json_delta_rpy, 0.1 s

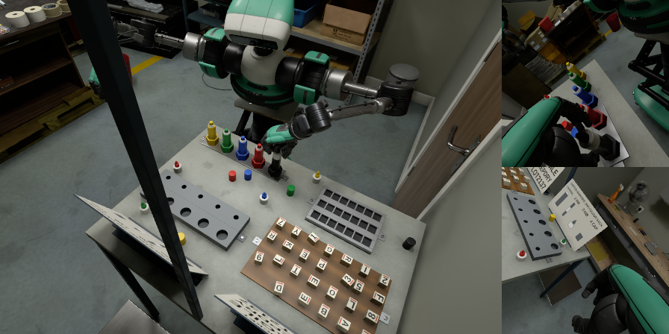R 549 -308 1063, 0 0 -100, 90 43 0, 17, tips 15 24 124, 15 69 125, 6 43 74, -10 40 66, -22 39 60. L 434 210 966, 0 1 -100, 8 100 1, 35, tips 15 -22 124, 24 -72 125, 6 -72 125, -10 -41 63, -22 -40 57. Base. Camera 1084 399 1639, -61 -26 -75, -43 90 3

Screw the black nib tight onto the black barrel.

{"left": {"position": {"x": 0.5, "y": -0.2, "z": 0.3}, "rotation": {"roll": -0.3, "pitch": -0.2, "yaw": 11.8}, "little": {"little_x": 0.7, "little_y": 0.0, "little_z": 1.6}}}
